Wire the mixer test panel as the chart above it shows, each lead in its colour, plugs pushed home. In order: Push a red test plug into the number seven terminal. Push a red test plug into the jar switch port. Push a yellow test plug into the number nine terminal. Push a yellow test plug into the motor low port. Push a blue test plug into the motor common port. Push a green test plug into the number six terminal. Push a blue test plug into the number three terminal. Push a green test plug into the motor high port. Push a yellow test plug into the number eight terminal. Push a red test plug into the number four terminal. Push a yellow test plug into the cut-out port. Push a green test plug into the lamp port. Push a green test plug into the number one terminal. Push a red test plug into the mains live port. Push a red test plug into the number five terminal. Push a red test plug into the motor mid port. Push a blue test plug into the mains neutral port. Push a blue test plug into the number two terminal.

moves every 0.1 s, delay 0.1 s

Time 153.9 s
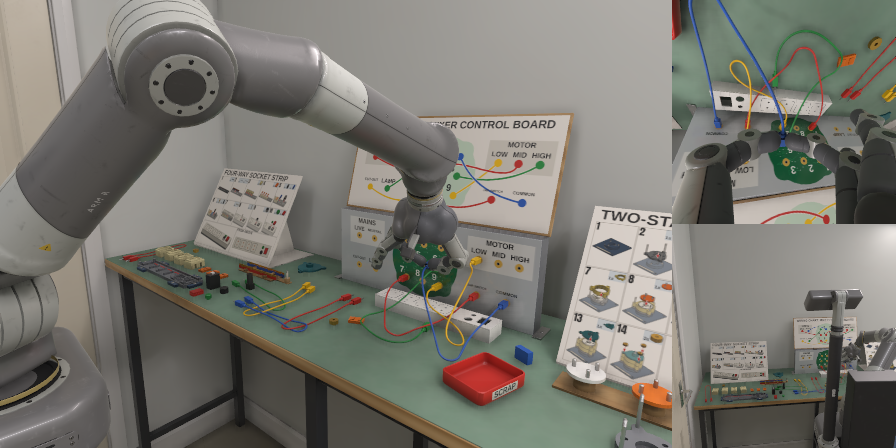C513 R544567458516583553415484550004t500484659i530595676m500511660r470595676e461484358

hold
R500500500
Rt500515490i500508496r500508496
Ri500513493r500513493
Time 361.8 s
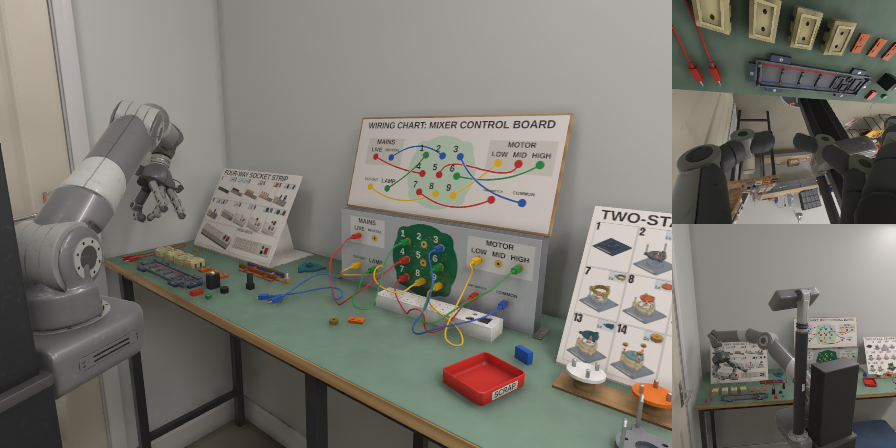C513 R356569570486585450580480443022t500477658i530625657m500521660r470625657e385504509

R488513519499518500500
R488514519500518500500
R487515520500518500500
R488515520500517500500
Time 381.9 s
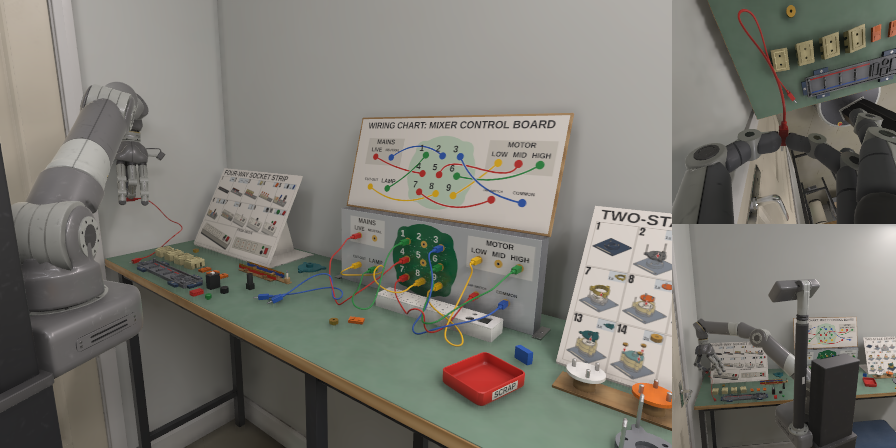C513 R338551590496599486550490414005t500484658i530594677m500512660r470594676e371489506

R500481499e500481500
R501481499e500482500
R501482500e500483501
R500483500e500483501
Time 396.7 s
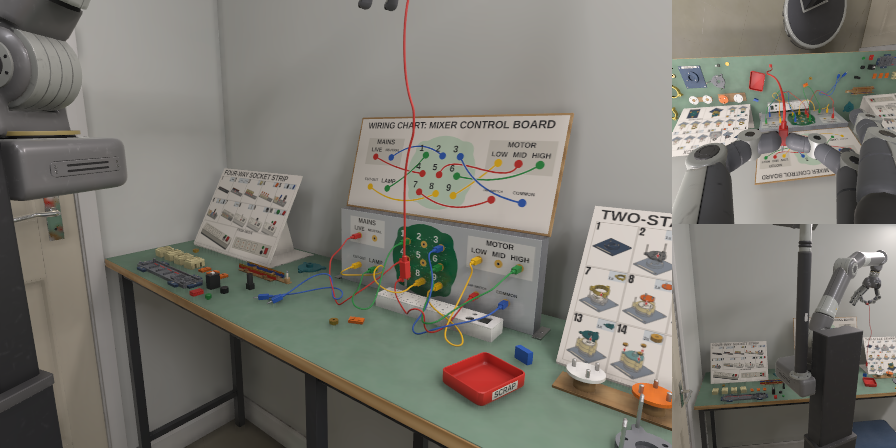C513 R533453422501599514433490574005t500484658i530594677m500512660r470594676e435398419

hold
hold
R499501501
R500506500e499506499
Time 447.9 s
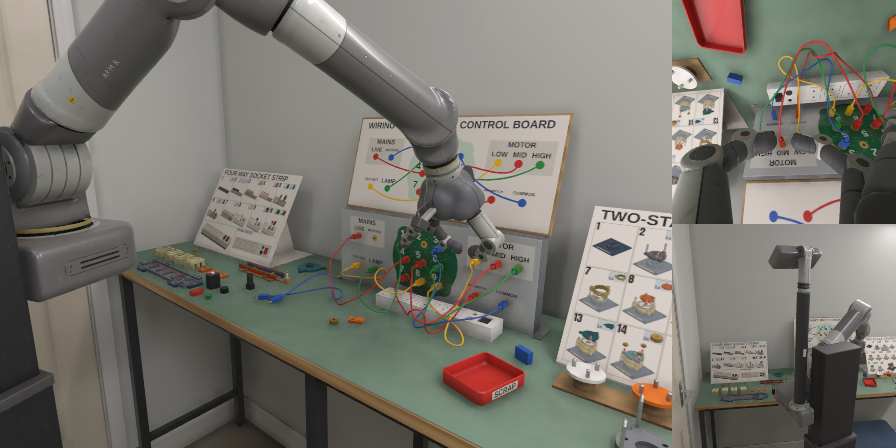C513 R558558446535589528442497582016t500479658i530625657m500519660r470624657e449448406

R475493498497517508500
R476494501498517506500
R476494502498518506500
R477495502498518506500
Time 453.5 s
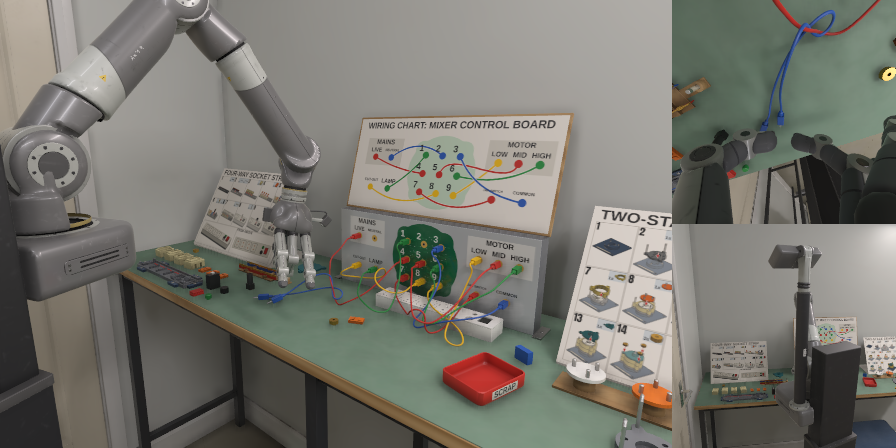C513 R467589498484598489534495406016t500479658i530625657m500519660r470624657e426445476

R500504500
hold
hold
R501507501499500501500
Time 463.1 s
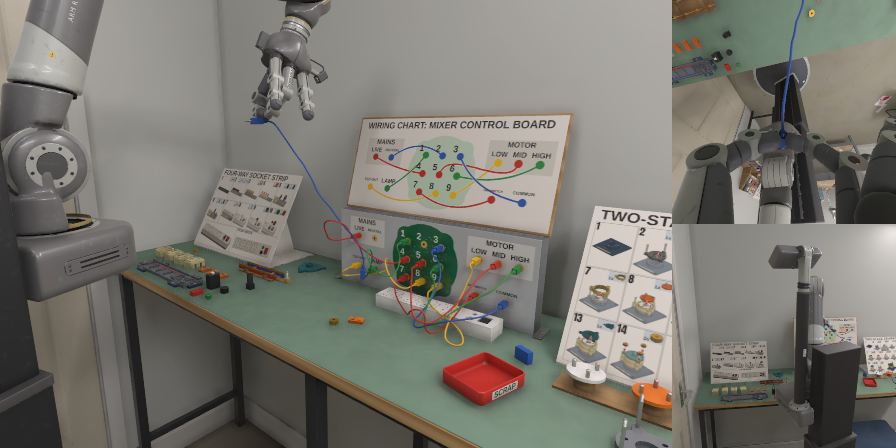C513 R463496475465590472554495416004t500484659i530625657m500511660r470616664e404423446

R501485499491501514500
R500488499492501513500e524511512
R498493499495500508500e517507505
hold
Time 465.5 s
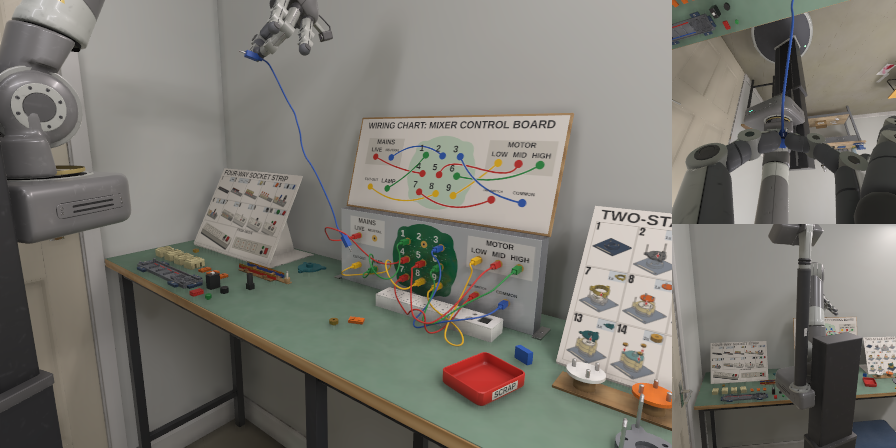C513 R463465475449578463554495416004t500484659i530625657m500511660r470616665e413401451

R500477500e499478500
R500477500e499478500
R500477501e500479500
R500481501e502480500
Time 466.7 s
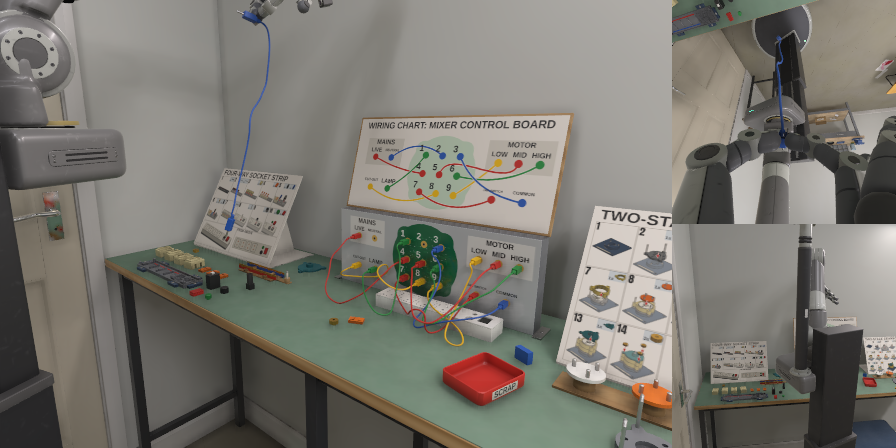C513 R463450475449577462554495416004t500484659i530625657m500511660r470616665e414387451

hold
hold
hold
hold
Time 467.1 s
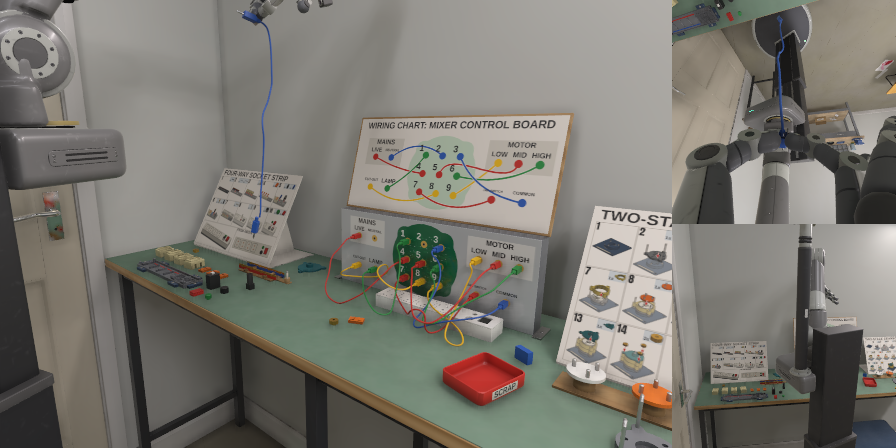C513 R463450475449577462554495416004t500484659i530625657m500511660r470616665e414387451

hold
hold
hold
hold
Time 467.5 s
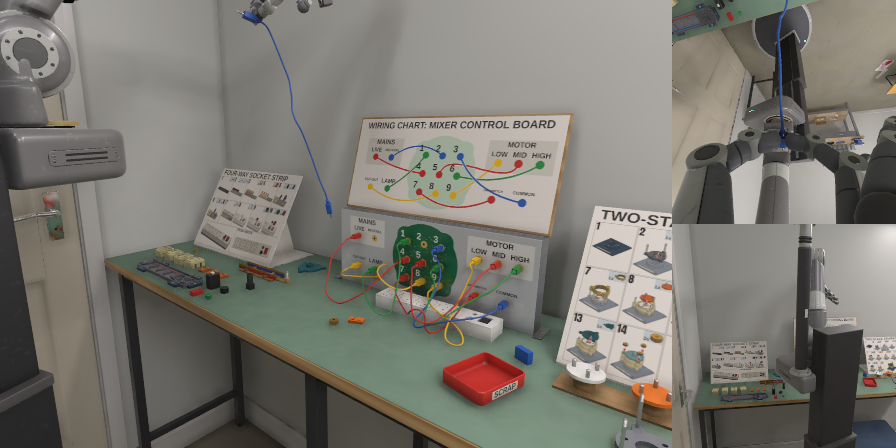C513 R463450475449577462554495416004t500484659i530625657m500511660r470616665e413387451

hold
hold
hold
hold
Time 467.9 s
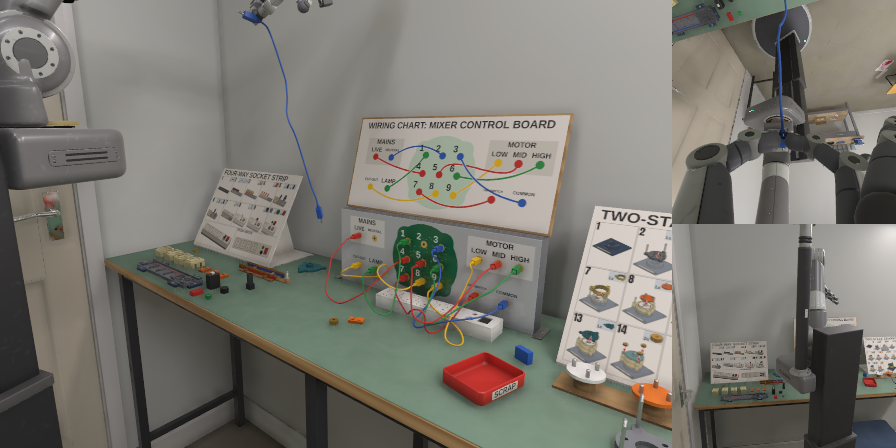C513 R463450475449577462554495416004t500484659i530625657m500511660r470616665e413387451

hold
hold
hold
hold
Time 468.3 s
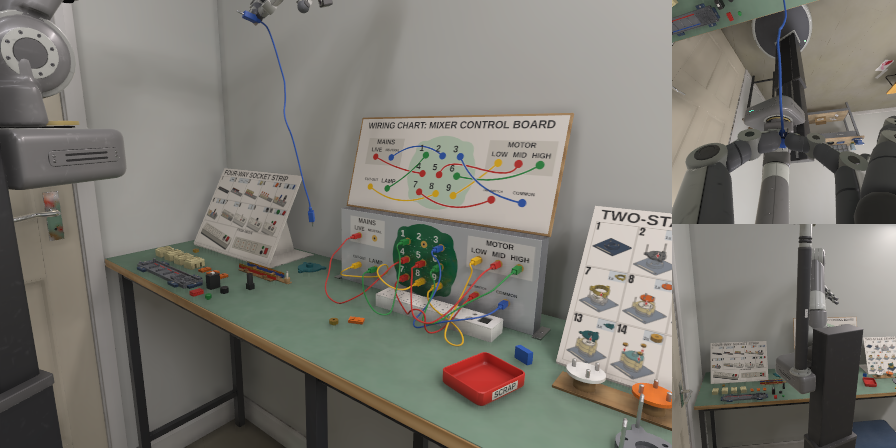C513 R463450475449577462554495416004t500484659i530625657m500511660r470616665e413387451

hold
hold
hold
hold
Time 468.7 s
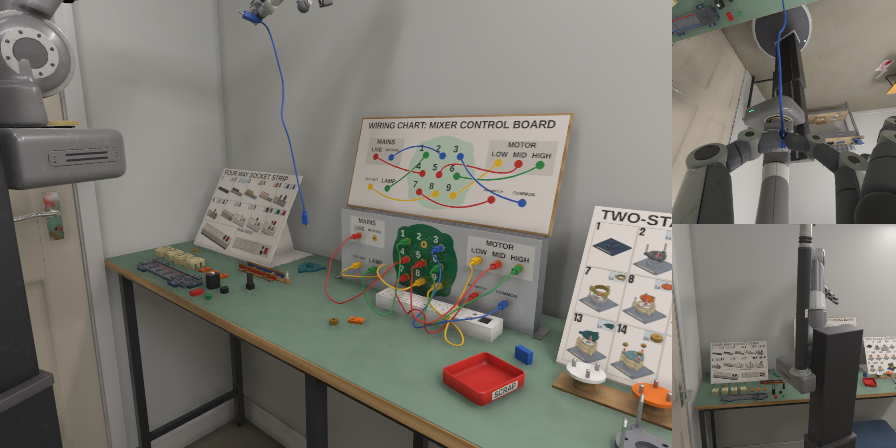C513 R463450475449577462554495416004t500484659i530625657m500511660r470616665e413387451

hold
hold
hold
hold
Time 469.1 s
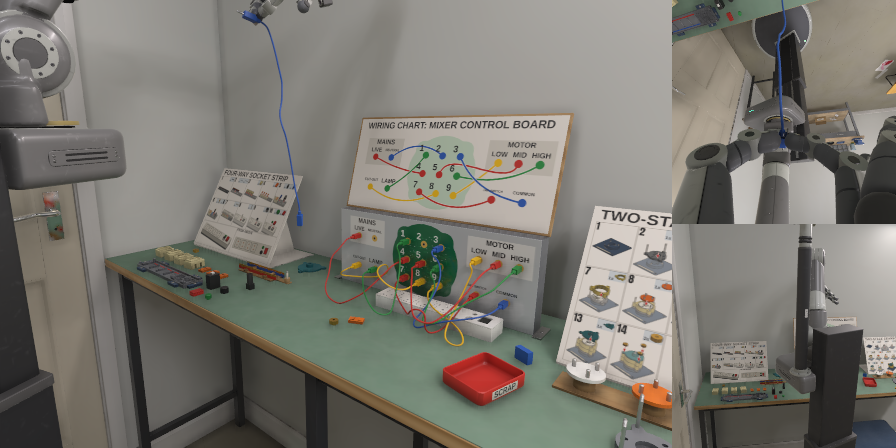C513 R463450475449577462554495416004t500484659i530625657m500511660r470616665e413387451

hold
hold
hold
hold
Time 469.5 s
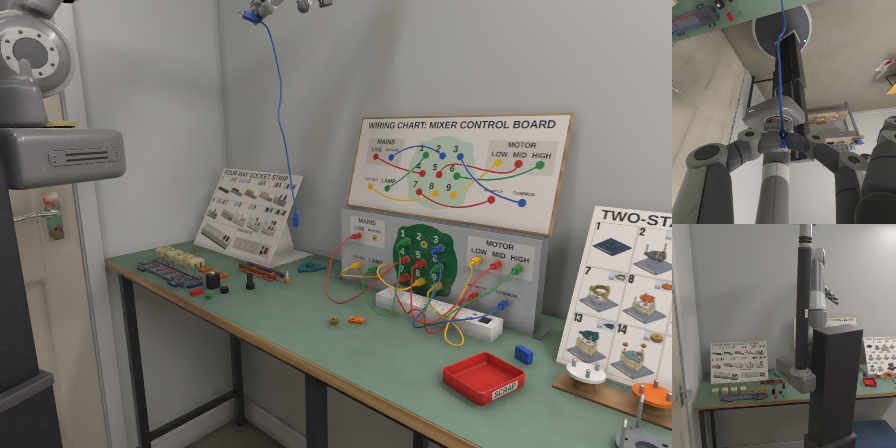C513 R463450475449577462554495416004t500484659i530625657m500511660r470616665e413387451

hold
hold
hold
hold
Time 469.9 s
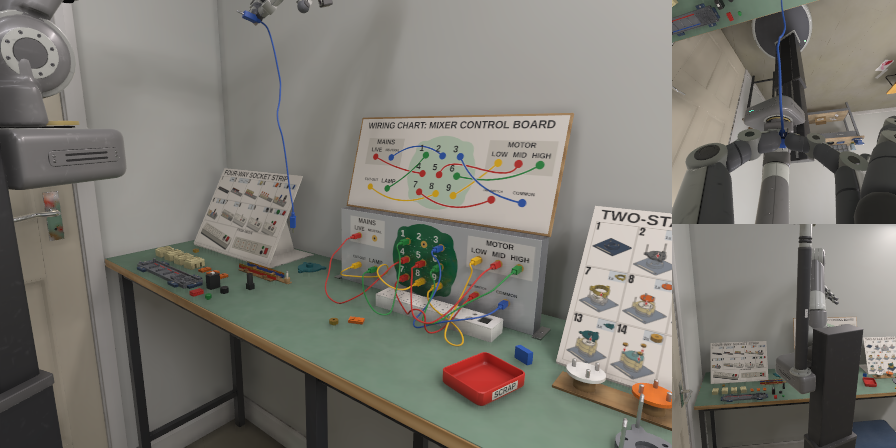C513 R463450475449577462554495416004t500484659i530625657m500511660r470616665e413387451

hold
hold
hold
hold
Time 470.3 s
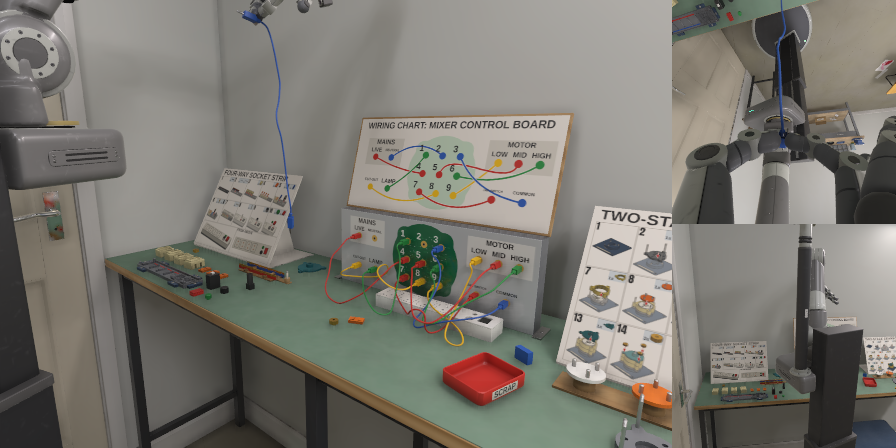C513 R463450475449577462554495416004t500484659i530625657m500511660r470616665e413387451

hold
hold
hold
R502500498503495496500
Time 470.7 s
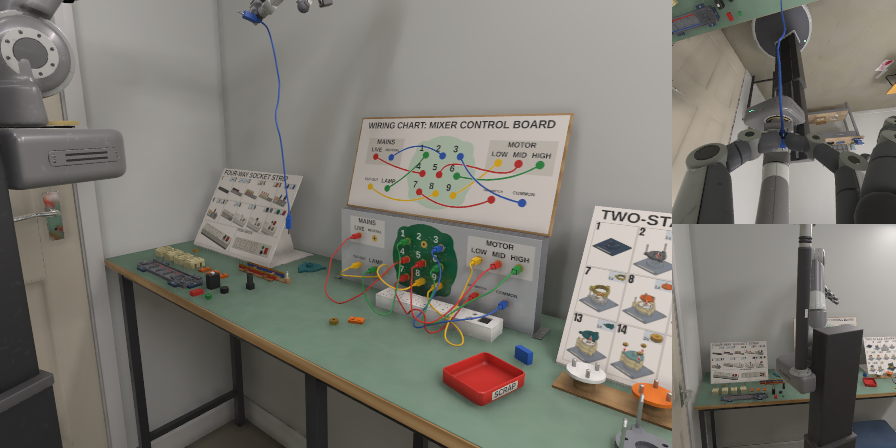C513 R463450475449577462554495416004t500484659i530625657m500511660r470616665e413387451

R505500497506489491500
R506499496507487490500
R507499496507486491500
R508500496507485492500
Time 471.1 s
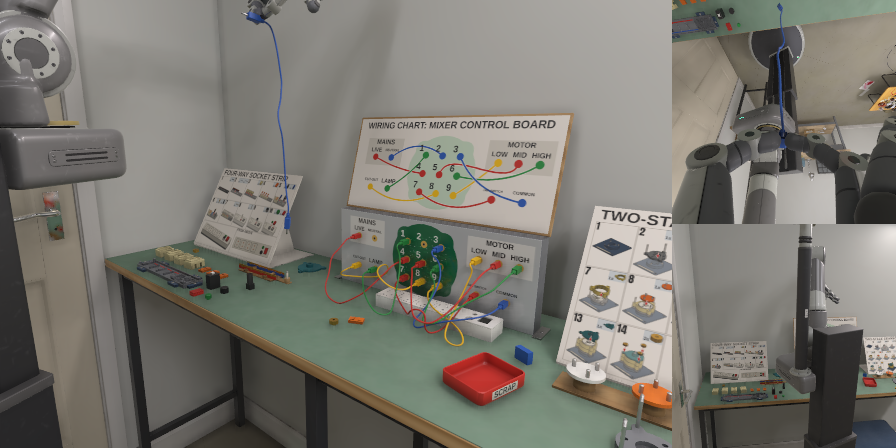C513 R466450473466586462568495427004t500484659i530625657m500511660r470616665e407383446

R508500496507484493500
R508500495506484494500
R508500495506484495500
R509500495506483496500
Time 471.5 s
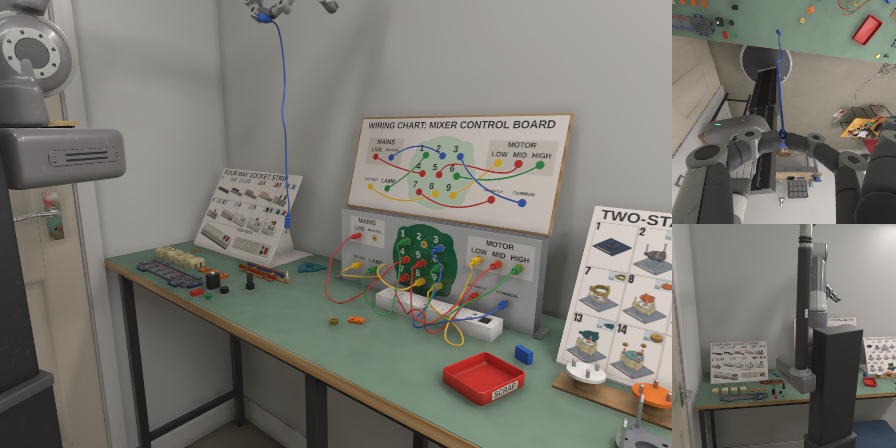C513 R470450471481591464582495443004t500484659i530625657m500511660r470616665e400381441

R509500494505483497500
R509500494504483498500
R508500494504483498500
R509500494504483498500
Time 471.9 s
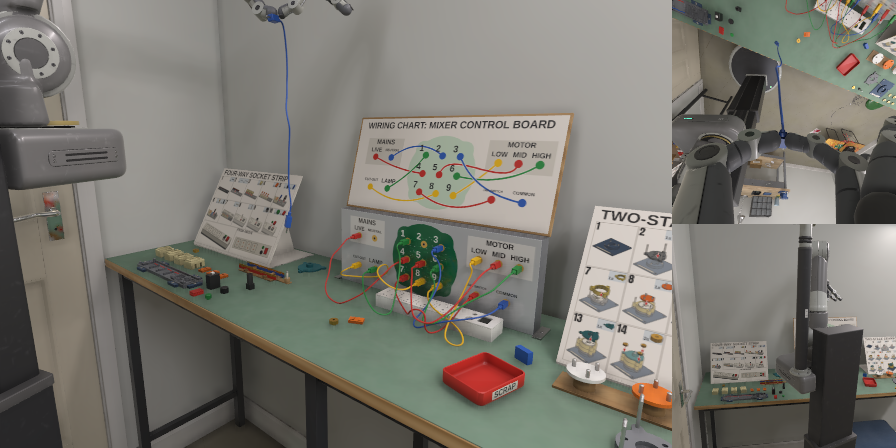C513 R474451469493594468594495467004t500484659i530625657m500511660r470616665e396379436

R509500493504483499500
R509500492503483499500
R510500492503482499500
R510500493503482499500
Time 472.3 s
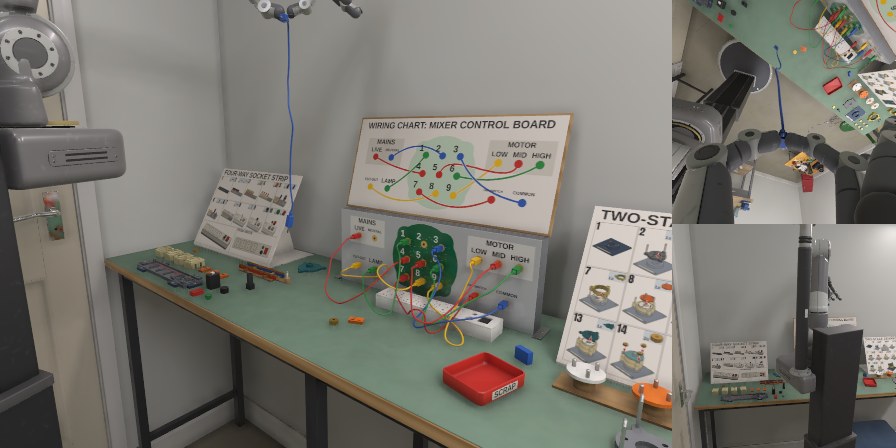C513 R479451466504596473600495497004t500484659i530625657m500511660r470616665e392379433

R510500493502483499500
R509501492502483500500
R510501492502482500500
R510500491501482500500
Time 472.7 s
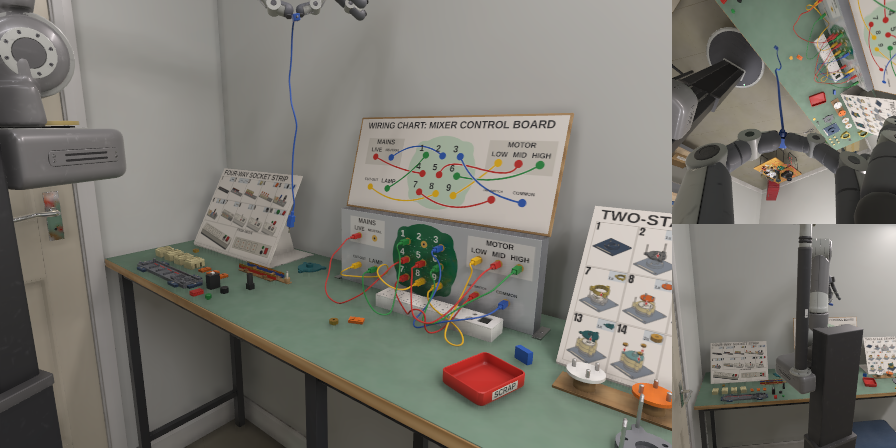C513 R484451463511597479597495524004t500484659i530625657m500511660r470616665e390378430

R510500491501483500500
R510500492501483500500
R511500491501482500500
R511501490500482500500
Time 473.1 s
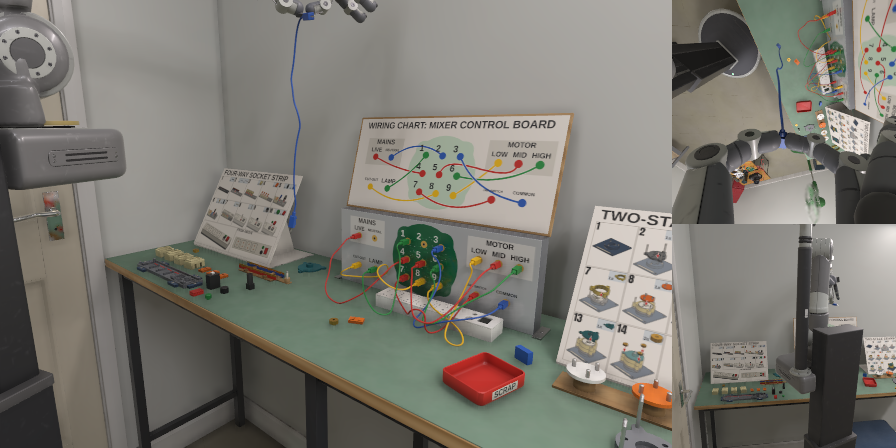C513 R488451459515597483588495547004t500484659i530625657m500511660r470616665e389378428

R511501490500483499500
R510500491500483499500
R510500490499482499500
R510501490499482499500
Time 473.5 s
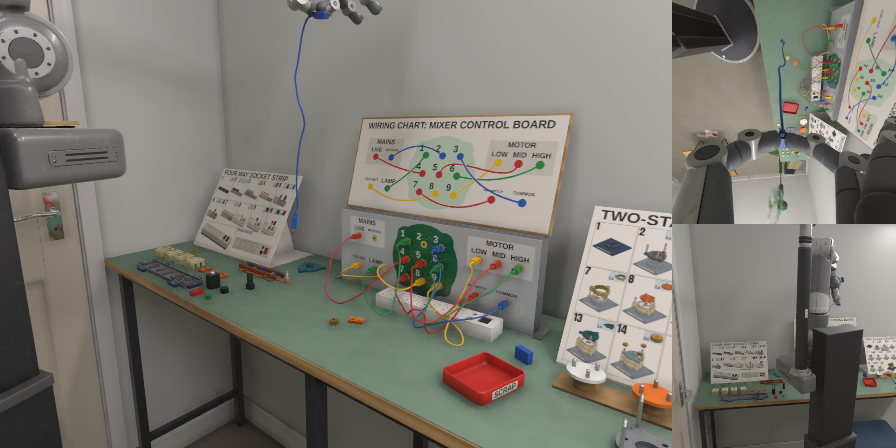C513 R493452455520597487572495569004t500484659i530625657m500511660r470616665e388378427

R510501490500483499500
R510500490500483499500
R510500489499483499500
R510500490499482498500
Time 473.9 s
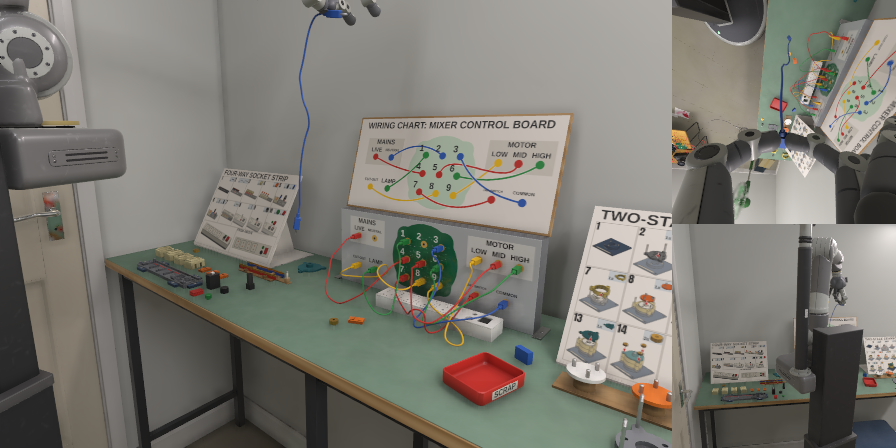C513 R498452450524597493547495588004t500484659i530625657m500511660r470616665e388378426

R510500490500483498500
R509500490500483498500
R509501490499482498500
R509501490499482498500
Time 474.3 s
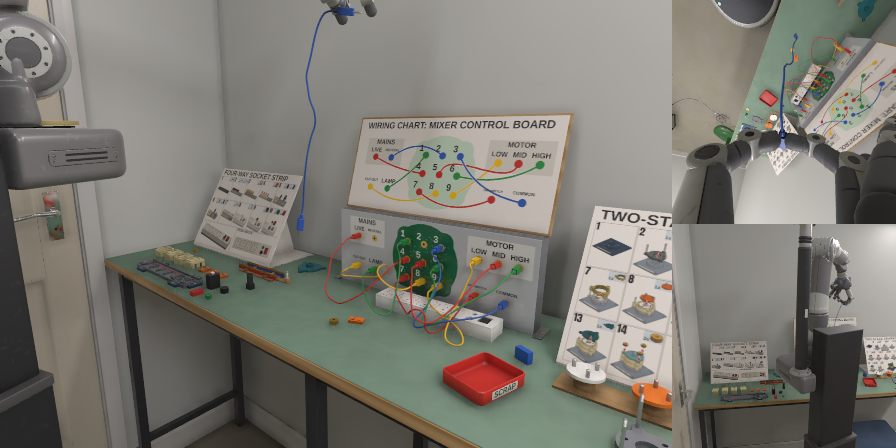C513 R502452447527596499525494597004t500484659i530625657m500511660r470616665e387378425

R508500490500483497500
R508500489500483497500
R508500489500483498500
R509501490500482498500i500503497r500505496
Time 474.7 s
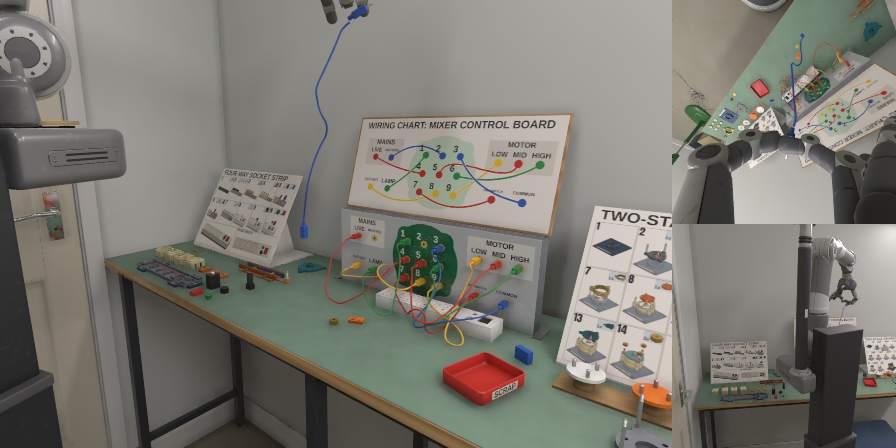C513 R506453442530595506497495600000t500485659i530625657m500503654r470616665e388378424

R509501491500482498500
R509500489501483497500
R508500489501483497500r500505496
R508500489501482497500r500505496
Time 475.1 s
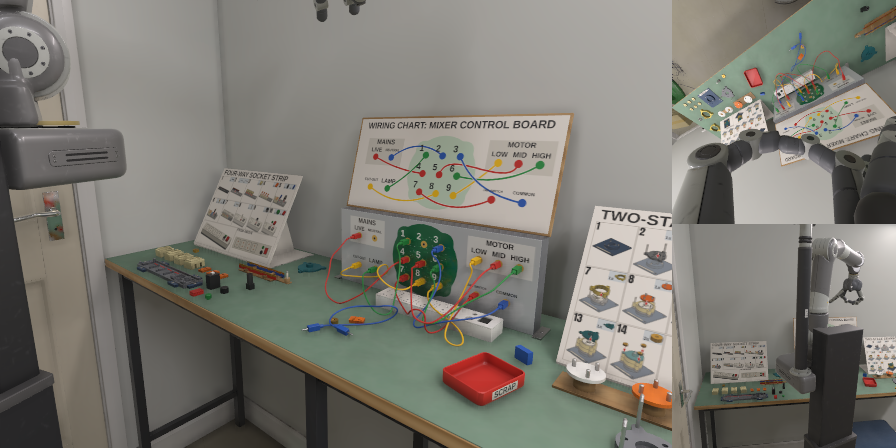C513 R510453438531594515470495595000t500485659i530626656m500503654r470619662e391378425

R509500490501482498500r500505496
R508501491501484498500r500504496
R507501492501487498500r500504496
R503500495501492499500
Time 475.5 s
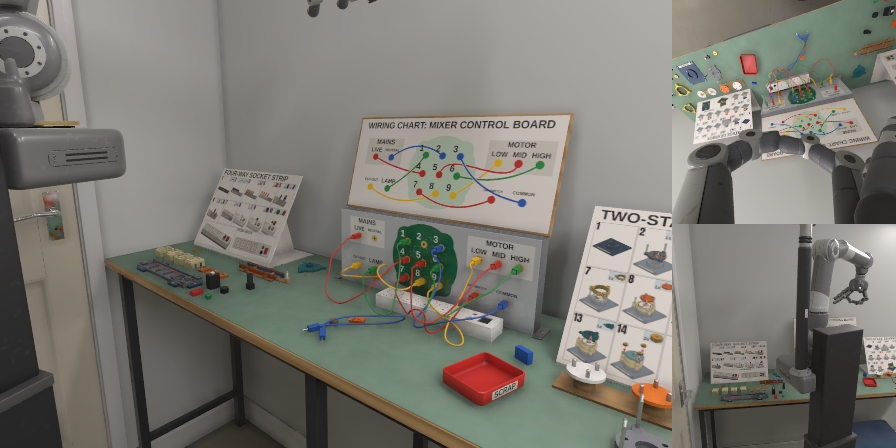C513 R514453434528593524446495584000t500485659i530626656m500503654r470624658e397379427

hold
hold
hold
hold
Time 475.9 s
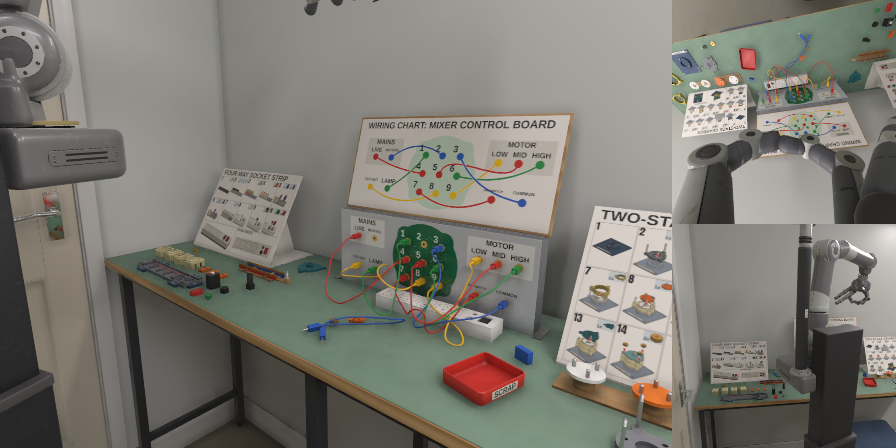C513 R514453433528593526442494581000t500485659i530626656m500503654r470626655e397379427

hold
hold
hold
R500500500
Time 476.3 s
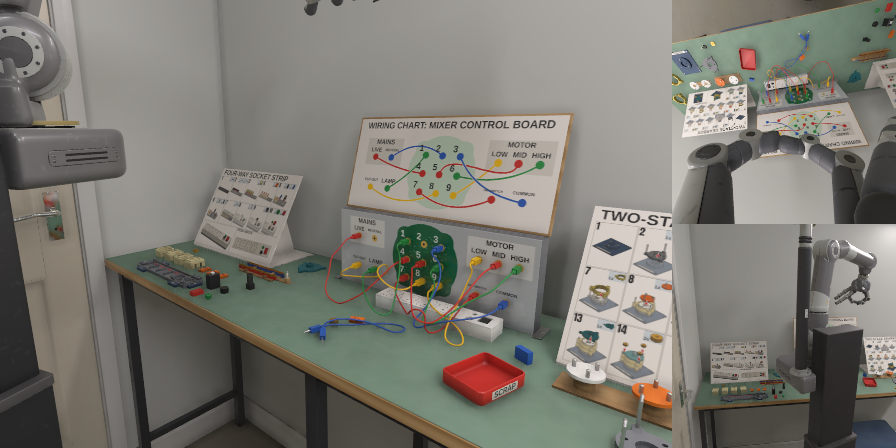C513 R514453433528593526442494581000t500485659i530626656m500503654r470626655e397379427

hold
R500502500
R500507500e499507499
R500513500e499514499
R500518500e499519500
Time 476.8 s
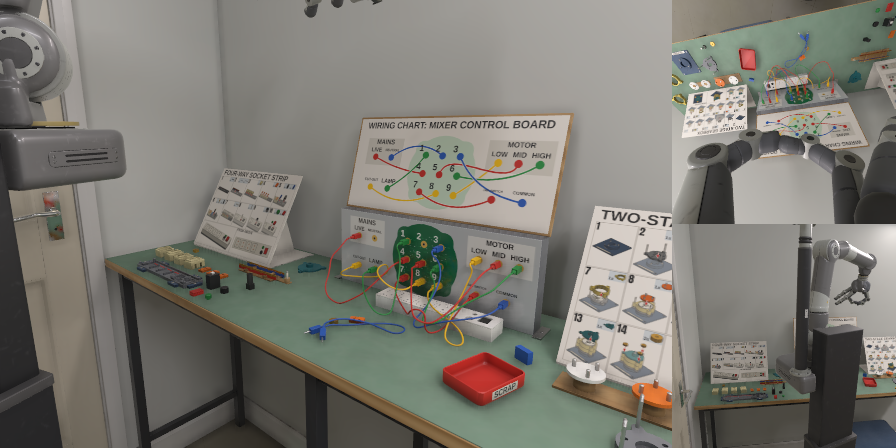C513 R514456433528593526442494581000t500485659i530626656m500503654r470626655e397382427

R500523501e500520500
R500525500e500520500
R500522499e500520500
R500521500e499520500
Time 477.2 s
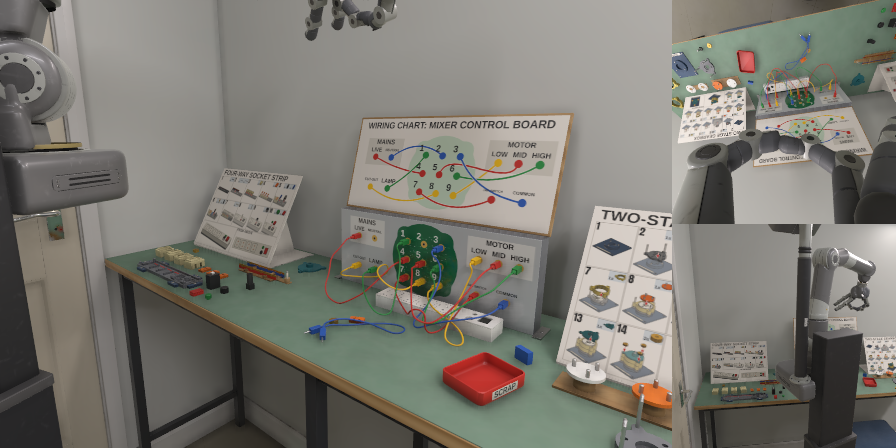C513 R514466433528593526442495581000t500485659i530626656m500503654r470626655e398391427

R500519501e499520500
R500519500e499520500
R500520500e499520500
R500520500e499520500
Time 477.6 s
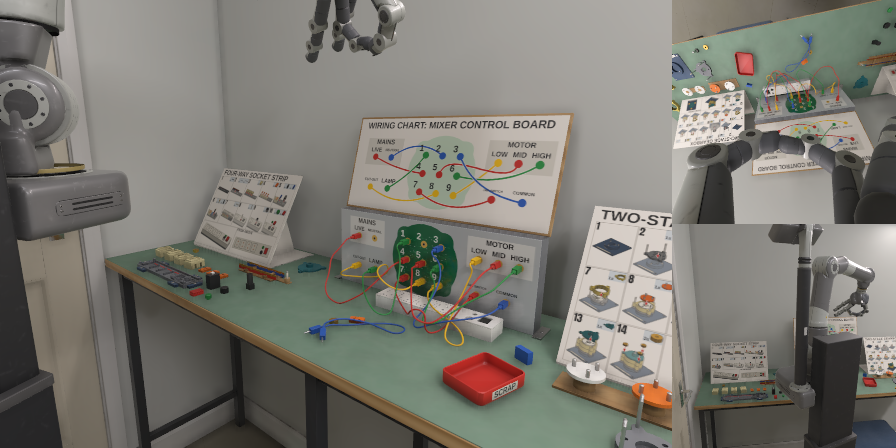C513 R514476433528593526442495581000t500485659i530626656m500503654r470626655e398400427

R500519500e499520500
R500520500e499520500
R500520500e499520501
R500520499e499520501
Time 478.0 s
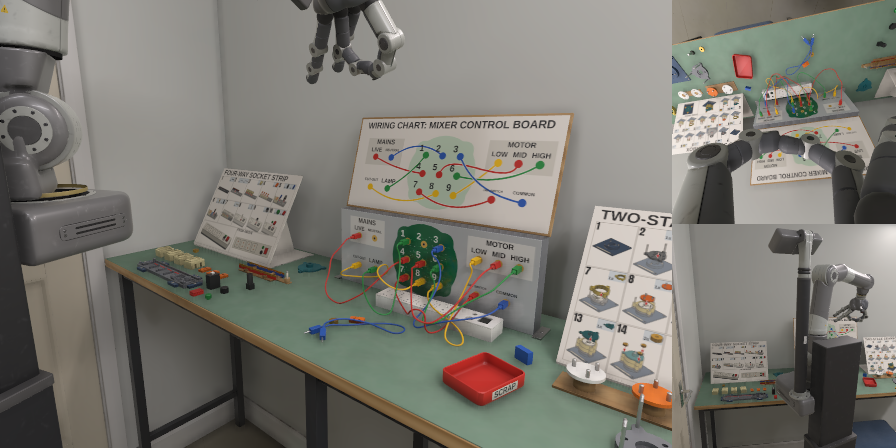C513 R514485433528593526442495582000t500485659i530626656m500503654r470626655e398409427

R500519500e499520500
R500518500e499520500
R500513500e498520500
R500507500e498512500
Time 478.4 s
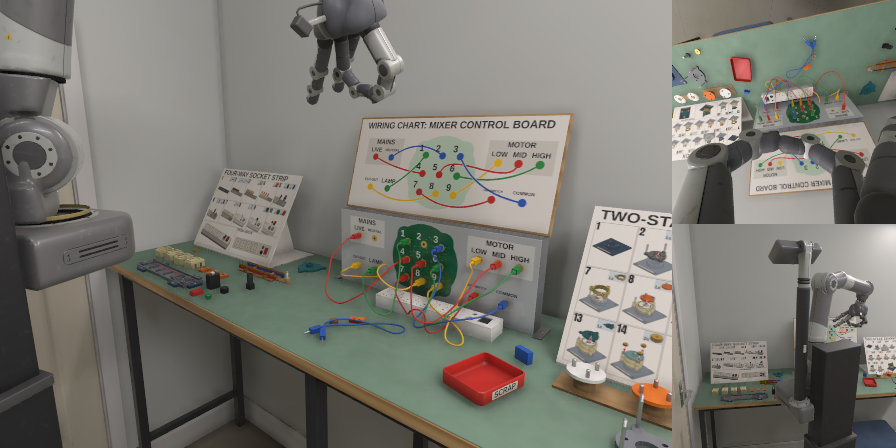C513 R514493433528592526442494581000t500485659i530626656m500503654r470626655e397418427

hold
hold
hold
hold
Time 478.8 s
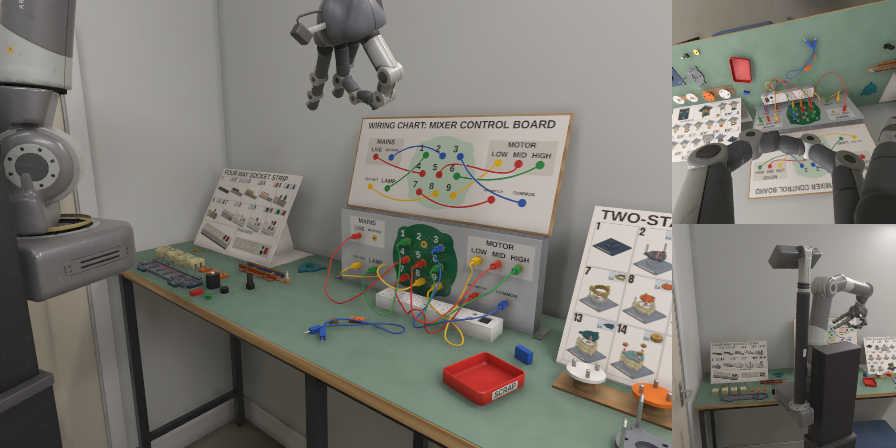C513 R514493433528592526442495581000t500485659i530626656m500503654r470626655e397419427

hold
R497509503499506501500t500494500i500499501m500515507r500499501
R494519505498513502500
R493523507497516503500
R493523507497517504500t500497499m500507502r500499501
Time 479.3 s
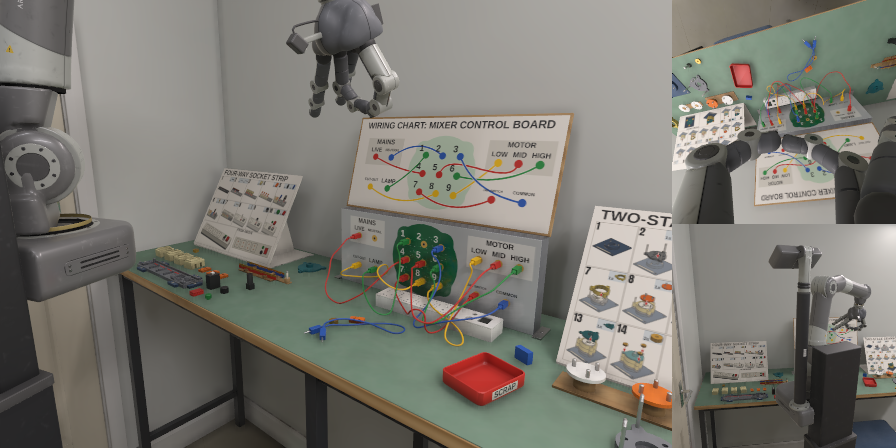C513 R513498434529594520453495588010t500481659i530625656m500514659r470625656e395419427

R493524507498517504500
R493524506499517504500
R492524506499517504500
R493524506499517503500
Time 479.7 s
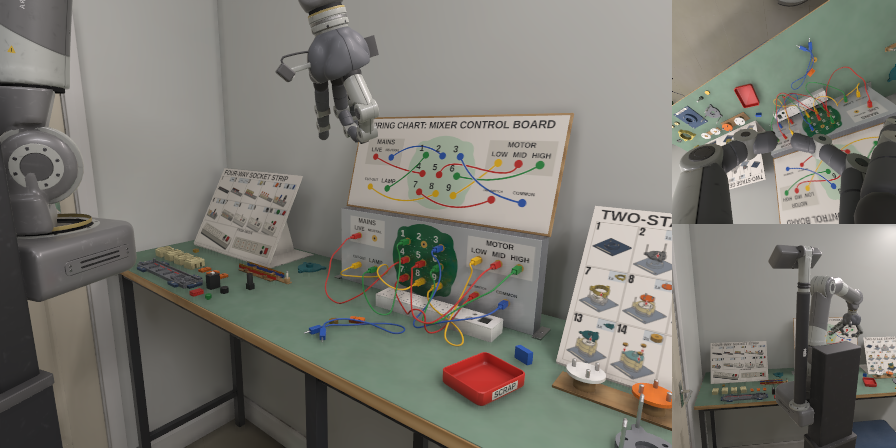C513 R509511437526596509482495598015t500480657i530625656m500518660r470625657e395419428

R494524507499517503500
R494523507499517503500
R493523507500517503500
R493523507500517503500
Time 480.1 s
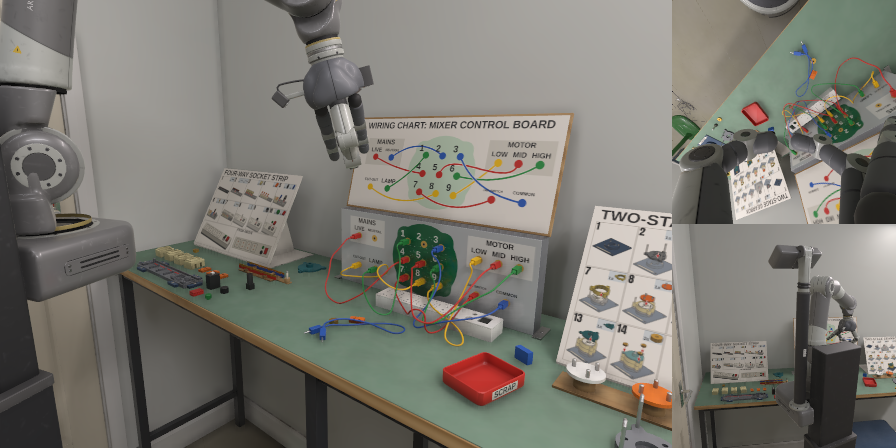C513 R506521440523597502509496599015t500480657i530625656m500518660r470625657e398419431

R494523506500517503500
R495522507501517502500
R494523506501517502500
R493523506500517501500
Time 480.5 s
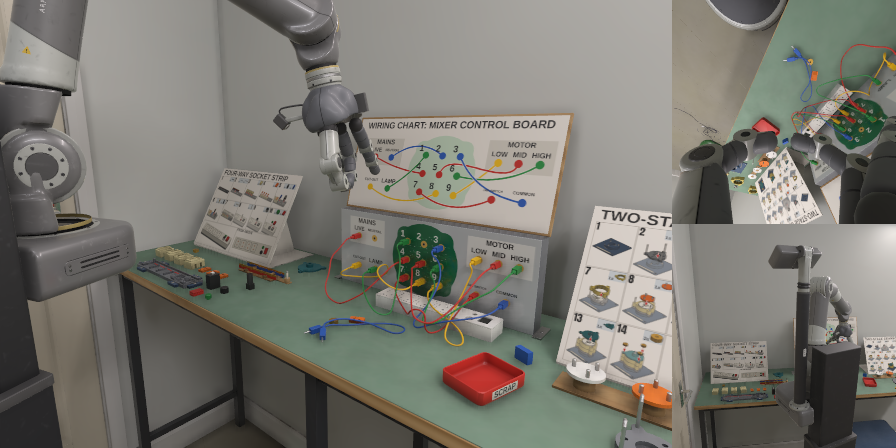C513 R504530442520598497533496594015t500480657i530625656m500518660r470625657e402420435

R494522507500517501500
R494522507501517501500
R494522507501517501500
R495521507500517500500
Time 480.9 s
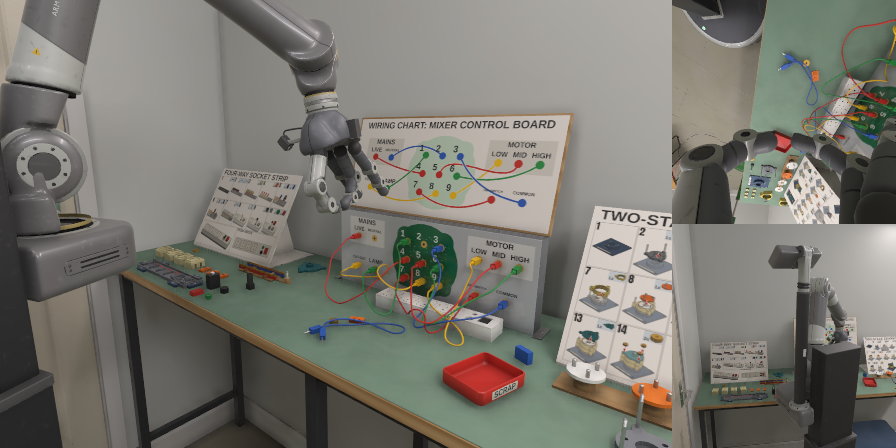C513 R501540445517598493557496582015t500480657i530625656m500518660r470625657e406422439

R495521507500517500500
R495521507500517500500
R494521507500517500500
R495521507500517499500
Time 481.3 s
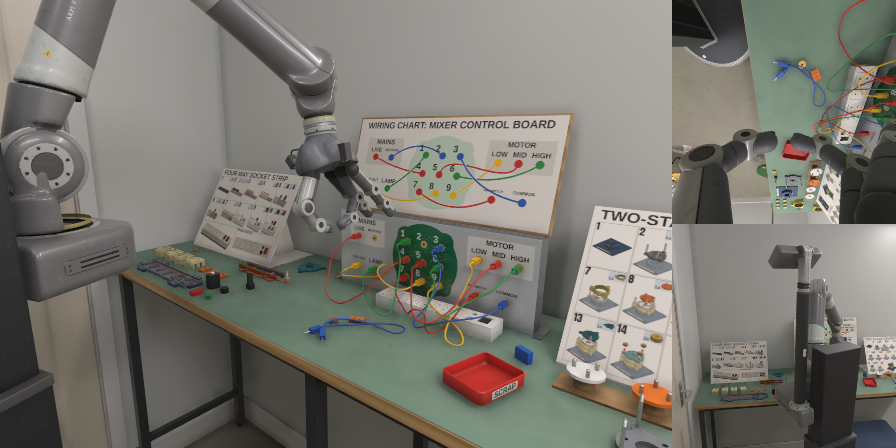C513 R499550448514598488577497564015t500480657i530625656m500518660r470625657e410424446

R495522507500517499500
R495523507500517500500
R495523507500517500500
R495523507500517500500
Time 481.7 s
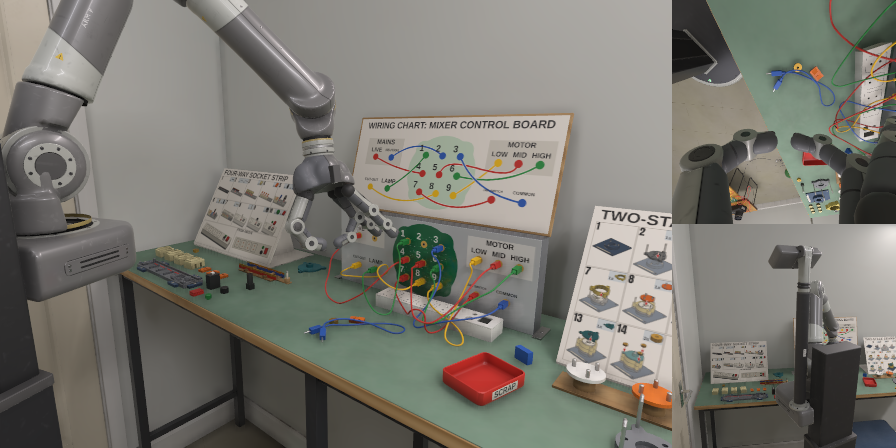C513 R496560451510598485591497541015t500480657i530625656m500518660r470625657e415428454

R495524506500517500500
R496525506499517499500
R497528506499517499500
R497530506499517500500
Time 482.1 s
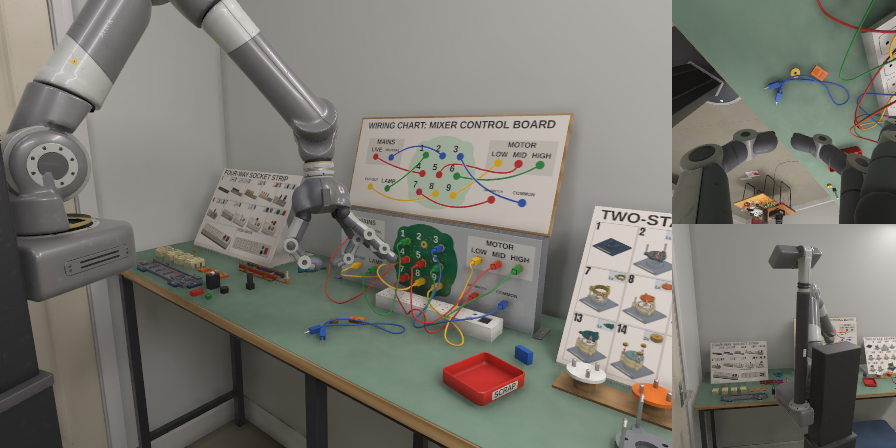C513 R494571454506598481599496514015t500480657i530625656m500518660r470625657e421435464

R498535505499516500500
R498538504499513500500
R498532503499508499500
R500523502500503499500
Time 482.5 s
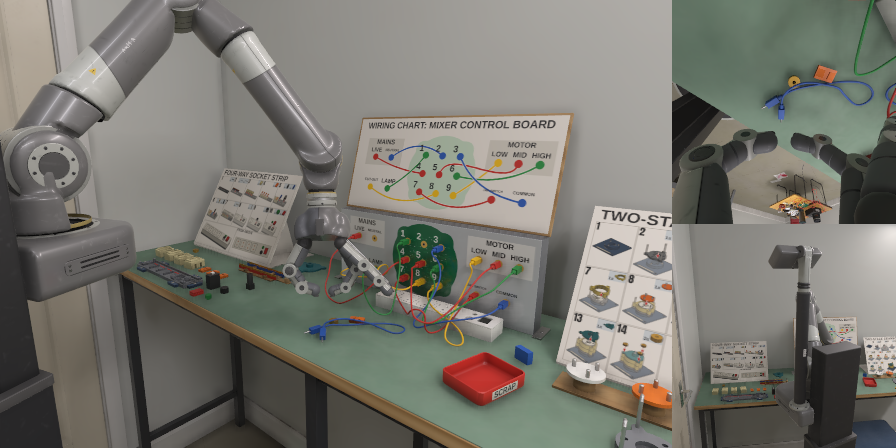C513 R493587456501598478600497492015t500480657i530625656m500518660r470625657e429445474

R500512500
R500503499500500500500
hold
hold
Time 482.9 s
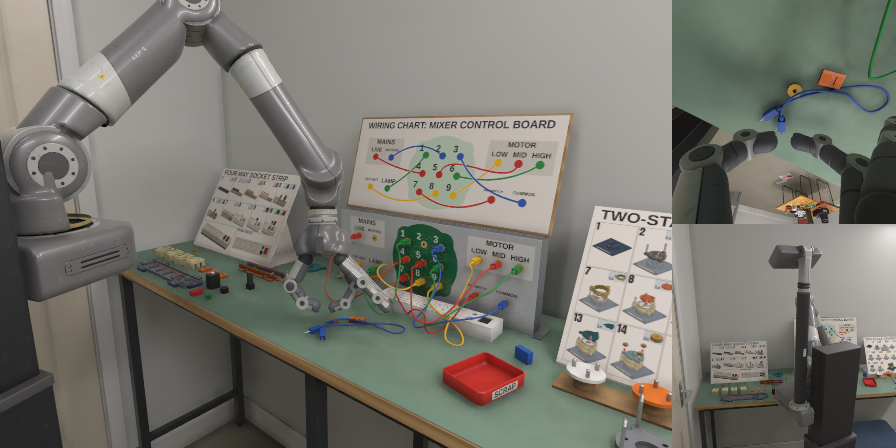C513 R493592456501597478599496490015t500480657i530625656m500518660r470625657e430447475

R499507501494498501500
R499515501488495502500
R499518503488495501500
R499517501490497500500
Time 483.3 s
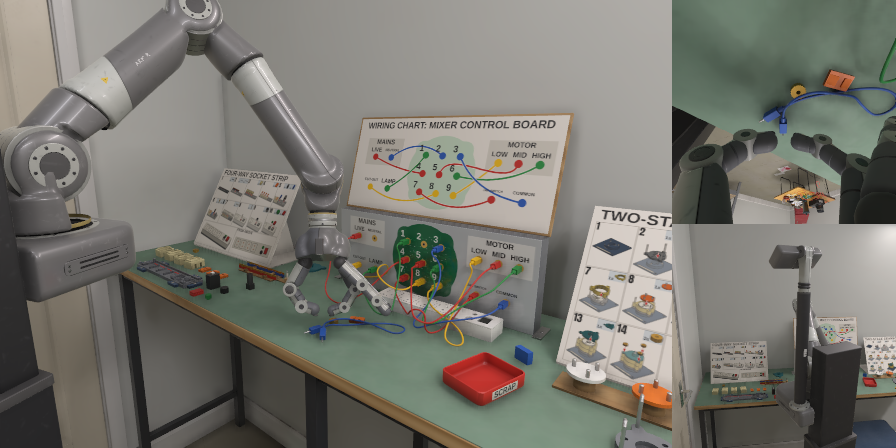C513 R493597456501594466600497496015t500480657i530625656m500518660r470625657e430455484

R500513498494498500500
R500510499
R500506499
Rt500499501
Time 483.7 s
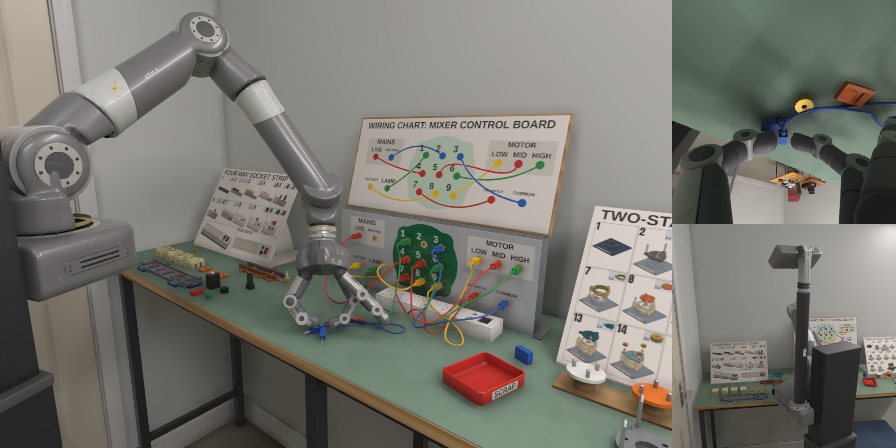C513 R493601456501592461600497498015t500480656i530625656m500518660r470625657e430460489

Rt500499502
Rt500498503
Rt500502502m500496500
Rt500503502m500495500
Rt500503501m500495500
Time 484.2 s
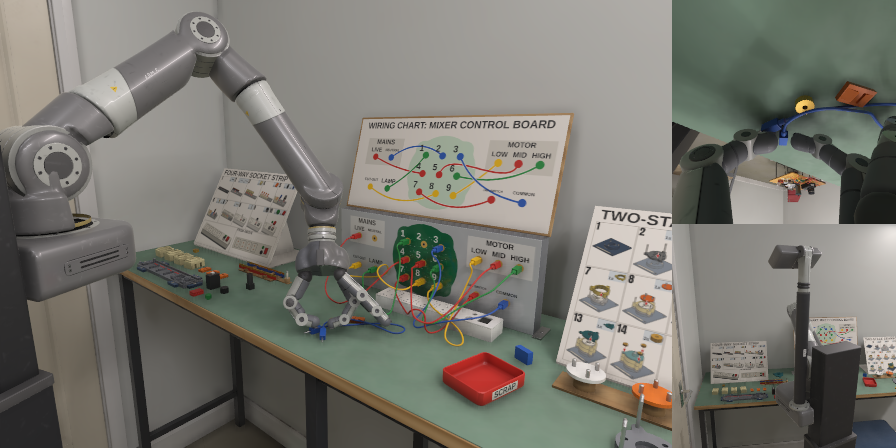C513 R493601456501592461600497498012t500481657i530625656m500517660r470625657e430460489

Rt500503501m500495500
Rm500495500
Rt500502501m500495500
Rt500499500i500499501m500495497r500499501
